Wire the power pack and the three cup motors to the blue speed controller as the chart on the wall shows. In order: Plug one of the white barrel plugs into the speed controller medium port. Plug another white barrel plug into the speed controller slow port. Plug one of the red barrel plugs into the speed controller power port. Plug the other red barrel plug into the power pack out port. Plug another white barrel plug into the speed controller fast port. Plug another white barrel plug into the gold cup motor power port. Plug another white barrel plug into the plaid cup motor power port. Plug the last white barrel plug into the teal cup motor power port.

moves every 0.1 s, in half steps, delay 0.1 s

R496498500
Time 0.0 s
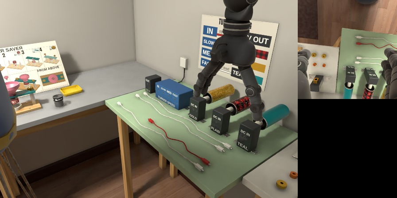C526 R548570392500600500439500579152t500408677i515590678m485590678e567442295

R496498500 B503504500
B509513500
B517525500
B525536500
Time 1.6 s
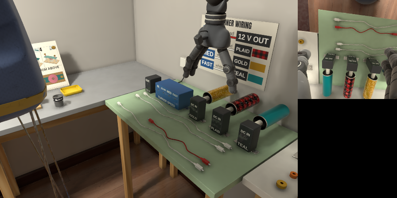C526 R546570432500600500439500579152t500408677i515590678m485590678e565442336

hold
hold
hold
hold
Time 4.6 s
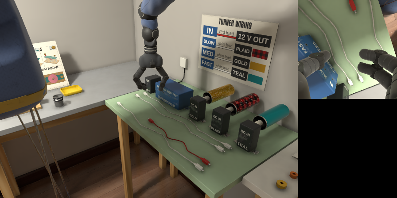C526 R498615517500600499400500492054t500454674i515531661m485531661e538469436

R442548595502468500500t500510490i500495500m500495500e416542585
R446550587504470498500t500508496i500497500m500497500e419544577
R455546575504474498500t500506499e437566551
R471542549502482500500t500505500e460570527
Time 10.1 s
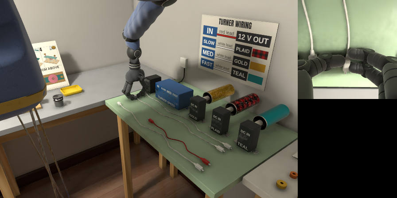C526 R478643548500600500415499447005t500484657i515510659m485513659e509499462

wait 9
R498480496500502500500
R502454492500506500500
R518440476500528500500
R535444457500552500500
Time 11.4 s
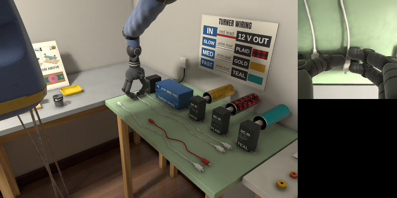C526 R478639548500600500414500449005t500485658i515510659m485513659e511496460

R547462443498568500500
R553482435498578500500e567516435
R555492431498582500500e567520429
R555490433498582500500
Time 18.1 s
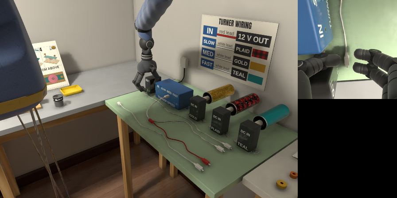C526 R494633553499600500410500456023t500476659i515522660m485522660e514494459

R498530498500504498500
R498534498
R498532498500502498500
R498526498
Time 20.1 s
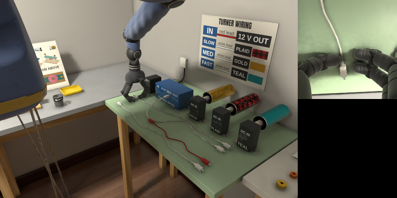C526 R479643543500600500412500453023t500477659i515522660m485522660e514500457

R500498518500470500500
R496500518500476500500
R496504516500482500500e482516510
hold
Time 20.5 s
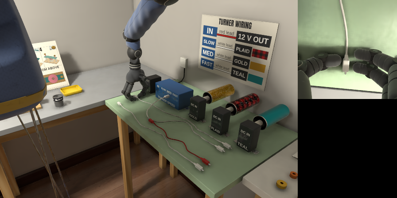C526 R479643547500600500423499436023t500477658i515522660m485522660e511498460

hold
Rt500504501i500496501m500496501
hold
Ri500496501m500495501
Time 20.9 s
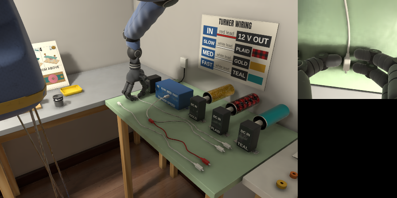C526 R479643548500600500424499434020t500479658i515521660m485520660e510500461

Rt500503500i500495500m500495500
Rt500503500i500495500m500495500
Ri500495500m500495500
Rt500503500i500496500m500495500
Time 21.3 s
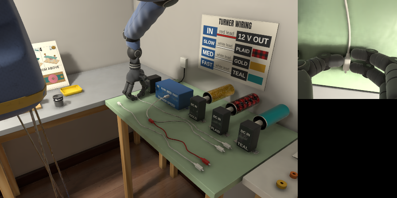C526 R479643548500600500424499434010t500482658i515515660m485515660e510500461

Rt500498500i500496500m500501500
Rt500499500i500501500m500500501
Rt500506498i500496498m500495498
Rt500513494i500491495m500489495
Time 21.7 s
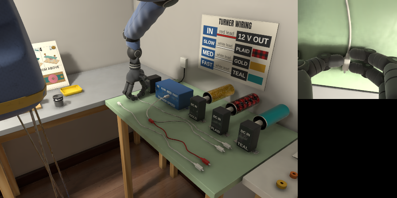C526 R479643548500600500424499434009t500482658i515513659m485514660e510500461

Rt500517490i500487493m500485492
Ri500487493
Rt500516491
Ri500488494
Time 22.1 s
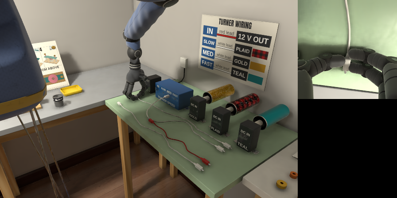C526 R479643548500600500425499434005t500484657i515511658m485513659e510500461

R498502498500500500500m500485493
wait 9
R498480498
R500458496500506498500
R508442486502524496500t500517490i500487493m500484492
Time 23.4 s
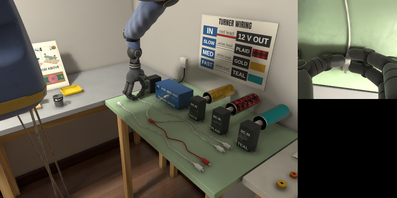C526 R479643548499600500425499434005t500484658i515511659m485513660e511499460

R516444472504542492500
R527460464504560488500
R529482461502570488500e524508478
R529492459500574486500e514514484
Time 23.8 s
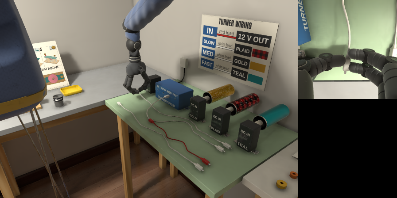C526 R482631543506600502409506460004t500485658i515510659m485513660e519494455

R529492461498576484500e504518492
R529494461496574484500e496518500
R531492463494574484500e482494518
R529494461492576486500e471468529
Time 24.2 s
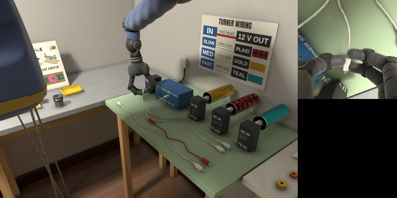C526 R490629534516599496403516515004t500485658i515511659m485513660e522497452

R531494465490574488500e465466535
R536500473488568490500e465480529
R542504485490558490500e463486529
R542506501494536494500e472498521
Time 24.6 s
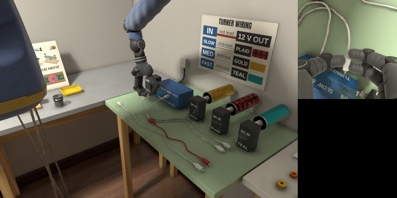C526 R497629526519596481427527563004t500485658i515511659m485513660e516490457

R534506513496514498500
R520502510
hold
R498498498
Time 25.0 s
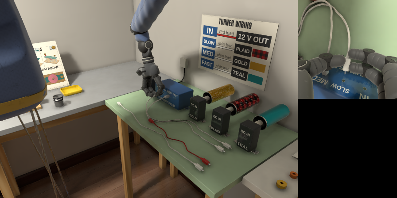C526 R505631527517595474439531573004t500485658i515511659m485513660e512490461

hold
hold
hold
R500498500
R504498502500498500500
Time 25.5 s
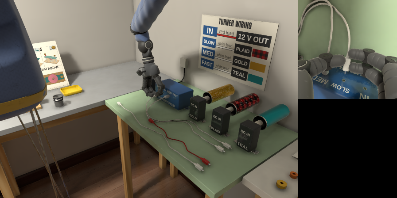C526 R505631527518595474439531573004t500485658i515511659m485513660e512490461

R506498504500496502500
R506498504
R506498504
R506496504
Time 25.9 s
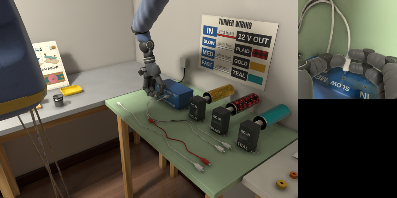C526 R506631528517595475437530572004t500485658i515511659m485513660e512490461

R508496504
R508498506
R506498506
R506498504
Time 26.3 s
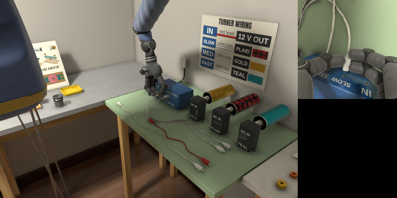C526 R508631529517595475437530572004t500485658i515511659m485513660e512491461

R506496504
R506496506
R508498506
R510496508
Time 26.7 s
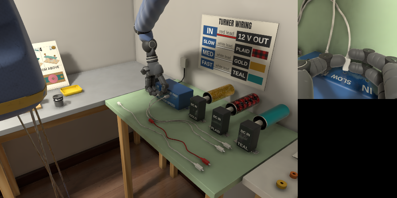C526 R510631530517595474437530572004t500485658i515511660m485513660e511491461

R512496510
R514496510
R516496510
hold
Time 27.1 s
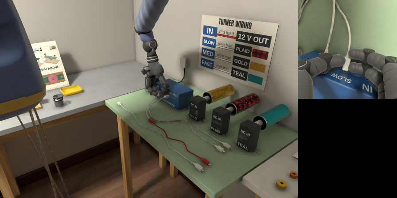C526 R510631531517595475437530572005t500485659i515511660m485513660e510492462

hold
hold
R500498502
R494498498
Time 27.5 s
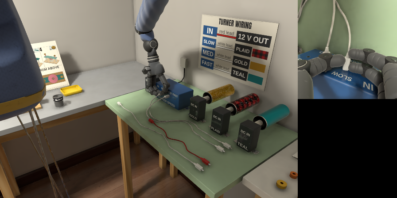C526 R511631531517595475437530572005t500485659i515511660m485513660e510492462

R494498496
hold
hold
R496496498
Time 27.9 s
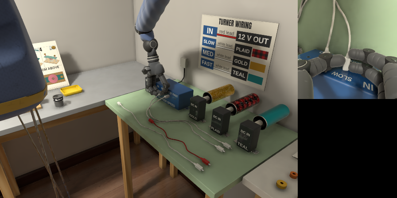C526 R511631531517595475437530572005t500485659i515511660m485513660e511491461

hold
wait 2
Ri500487493
R494498498t500509494i500495496m500493495
Rt500498498i500506499m500504498
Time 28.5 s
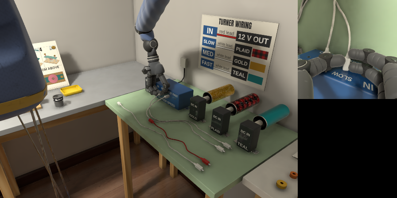C526 R511631531517595475437530572005t500485659i515511659m485513661e511491461

Rt500492500i500511500m500509499
R494498500t500491501i500512501m500509500
R496498500t500492502m500508501
Rt500497501i500503501m500503501
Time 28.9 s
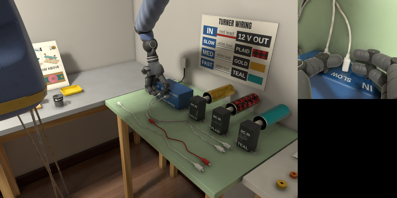C526 R510631531517595475437530572018t500479658i515519659m485520659e511491462

hold
Rm500499500
Rt500501500
R494490498502500500500
R488470498506498504500
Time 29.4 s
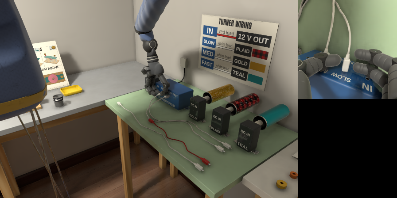C526 R510631531517595475437530572024t500476659i515522660m485522660e511492462

R482458488510486510500
R481464462512466512500
R483476440512448512500
R487490426510436510500e573454433
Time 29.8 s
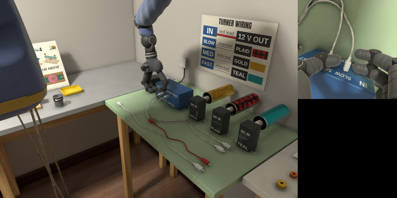C526 R507624526515598485424521561023t500476659i515522660m485522660e521484454

R489502420508430510500
R491504418504428510500
R492506416502428510500
R493504418502428512500e563502419
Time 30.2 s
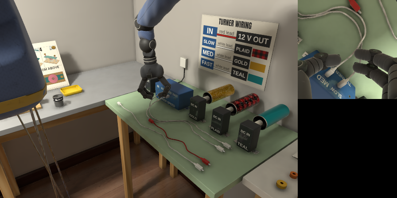C526 R505624511513599496403514521023t500476659i515522660m485522660e536474439

R491506420500430512500e561510417
R493510420500430510500e553522421
R491512424498432510500e545520429
R491516432496438510500e539528435
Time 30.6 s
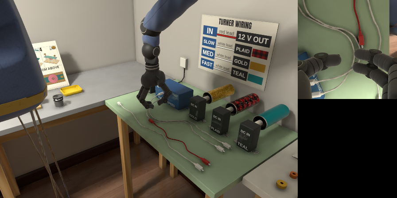C526 R503627491505600502408505461023t500476659i515522660m485522660e548474422

R493520448496452508500
R495528468498470504500e517538468
R496526486498486502500e508538482
R498514494498496500500
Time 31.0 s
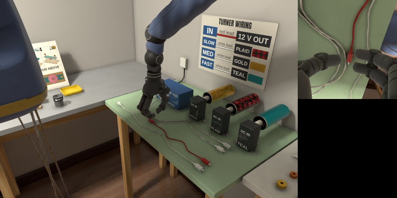C526 R502632481500600501425500434023t500476659i515522660m485522660e554480412

hold
R496500498500500500500
hold
hold
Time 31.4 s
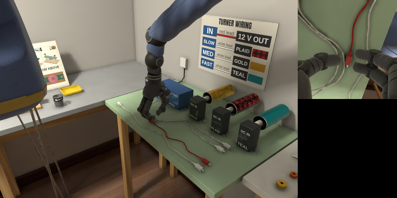C526 R502633480500600500425500433023t500476659i515522660m485522660e554482411

R498510492500498500500
R500522482
R500530480500498498500e508542478
R500532484e511556470
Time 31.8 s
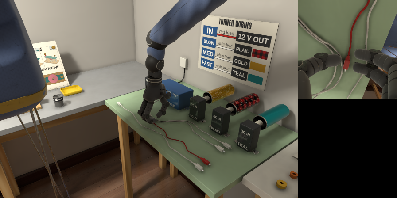C526 R502636478500600500426500433023t500476659i515522660m485522660e555484410

R498530490e504546482
R496520498e500526494
R490512512
R484502522
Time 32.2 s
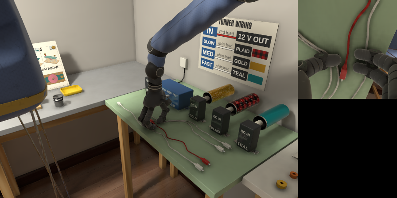C526 R502643476500600500427500432023t500477659i515522660m485522660e556493407

R480502524
R482506522
R488506514
Rt500503501i500496501m500496501
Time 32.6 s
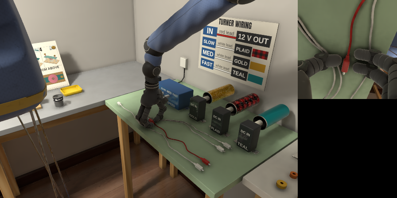C526 R499643481501600500426501432022t500478658i515522659m485522660e553494411

hold
Rt500503501i500496501m500496501
Rt500504500i500495500m500495500
Rt500500501i500495500m500495500
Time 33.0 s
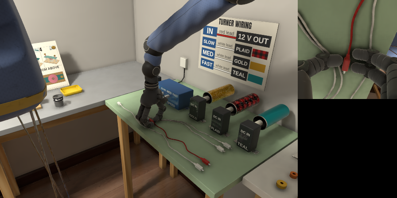C526 R499643481501600501426501432016t500480658i515518660m485518660e553495412

Rt500498500i500495500m500495500
Ri500496500m500496500
Ri500496501m500496501
Ri500496501m500496501
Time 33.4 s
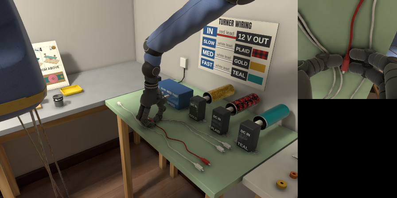C526 R499643481501600501426501432011t500479658i515513659m485512659e553495412

Ri500496501m500496501
Ri500496501m500496501
Ri500499501m500501501
Rt500508498i500496498m500496498
Rt500515494i500491495m500491495
Rt500520490i500487492m500486492
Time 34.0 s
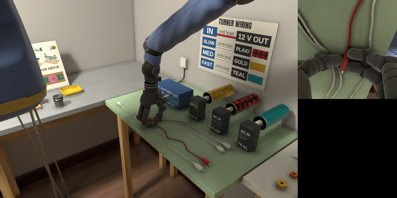C526 R499643481500600500427500432008t500479658i515509660m485510660e553495412

hold
Rm500485492
Ri500487493
Rt500518490
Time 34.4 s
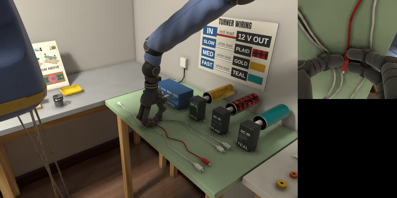C526 R499643481500600501427501432005t500481658i515508659m485510660e553495412

R498500500
R498480500
R496454502500502500500
R494430520502518498500e502460504
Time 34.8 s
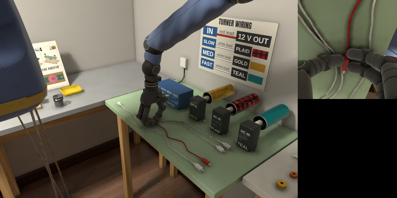C526 R499640482500600501426501432005t500482658i515508659m485510660e553494411

R491422542502538494500t500518489i500486492m500483491e492458524
R487438564502558490500
R483464580502570486500
R482480588502576486500
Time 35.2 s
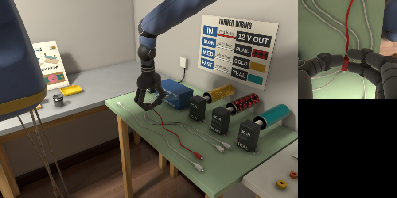C526 R498627490505600502411505454004t500482658i515508660m485510660e552486416

R482488590500578484500e436522591
R482494588498578484500e424524599
R482500588496578484500e414528600
R482506590494578484500
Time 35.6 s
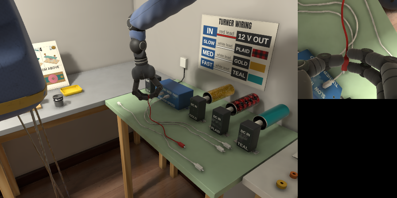C526 R495625511516599495403517518004t500482658i515508660m485510661e539491435

R484514588490576486500
R493520582490568488500e382520600
R505522576492558490500e382496592
R517514562496536492500e405490568
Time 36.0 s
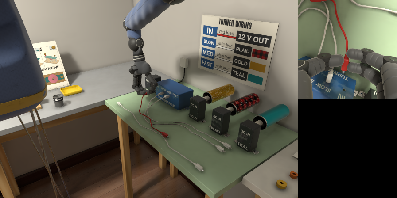C526 R494628530518596478429528564004t500482658i515508660m485510661e516497457

R525510540500516496500e439492543
R522504518e472492519
hold
hold
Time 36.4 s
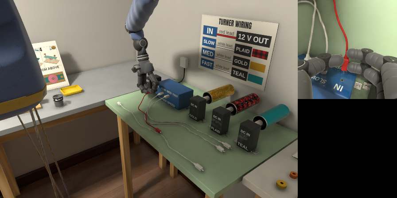C526 R498631538517595474438531572004t500482658i515508660m485510661e502495467

hold
hold
hold
hold
hold
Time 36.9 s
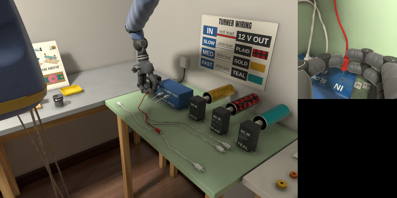C526 R498631538517595475438530572004t500482658i515508660m485510661e502494467

R498498496
hold
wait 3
R500496500
R502496502500502498500
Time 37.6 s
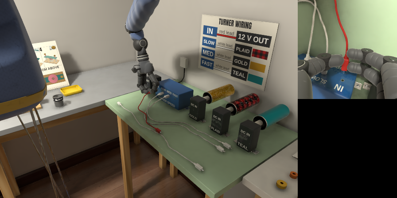C526 R498631537517595475438530572004t500482658i515508660m485510661e502494467

R506494504500504496500
R506496506
R508496506
R508498504
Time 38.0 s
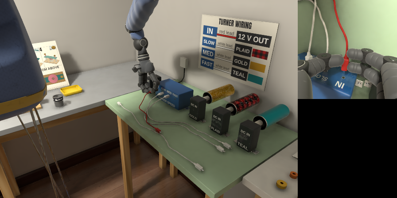C526 R499630539518595475440531573004t500482658i515508660m485510661e501495468

R510498504
R508498504
R508496504
R508496504
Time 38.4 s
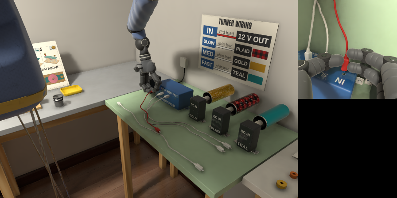C526 R501630540518595475439531573004t500482658i515508660m485510661e500495468

R508496504
R510496506
R512496506
R514496508
